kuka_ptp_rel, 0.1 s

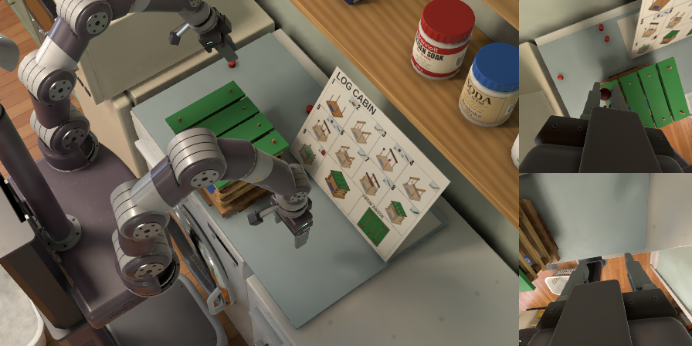R joints 14 9 28 108 1 35 -15, 381 -268 215, 0 1 -100, 0 -100 -1, 68. L joints 8 7 31 87 26 37 -57, 523 190 306, 37 -22 -90, -52 -86 0, 21. Torso joints 804. Base. Camera -53 -846 1694, 27 43 -86, 82 -57 -3

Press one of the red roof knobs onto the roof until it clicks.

R: PTP_REL {A1 0.12, A2 0.06, A3 -0.05, A4 -0.09, A5 0.03, A6 0.07, A7 -0.14}
L: PTP_REL {A1 -0.09, A2 0.07, A3 3.25, A4 0.13, A5 4.60, A6 -1.52, A7 -8.27}
L: GRIP(0.5)
